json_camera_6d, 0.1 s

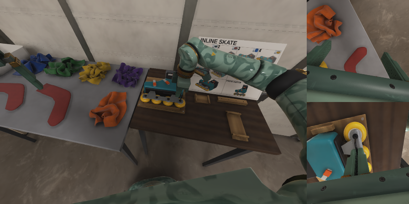R 120 -40 532, -5 61 79, -16 78 -61, 3. L -366 -20 275, 0 61 79, -81 47 -36, 110. Base. Camera 1315, 0 -61 -80
{"right": {"position": [0.120, -0.040, 0.532], "rotation": [0.986, 0.155, -0.059, -0.159, 0.776, -0.610], "gripper": 0.003}, "left": {"position": [-0.366, -0.020, 0.275], "rotation": [0.591, 0.641, -0.490, -0.807, 0.469, -0.359], "gripper": 0.110}, "base": [0.000, 0.000, 0.000]}

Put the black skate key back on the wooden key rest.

{"right": {"position": [0.146, -0.047, 0.535], "rotation": [0.987, 0.152, -0.059, -0.159, 0.802, -0.575], "gripper": 0.000}, "left": {"position": [-0.366, -0.020, 0.275], "rotation": [0.591, 0.641, -0.490, -0.807, 0.469, -0.359], "gripper": 0.110}, "base": [0.000, 0.000, 0.000]}
